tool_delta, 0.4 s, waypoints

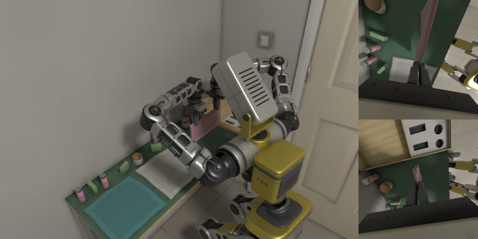R 155 714 1161, 0 100 0, 74 0 -67, 5. L 35 714 1027, 0 100 0, 74 0 -67, 5. Base. Camera 886, -3 56 83, 100 6 0

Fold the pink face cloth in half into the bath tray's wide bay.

R500500482500500500499 L500501482500500500495
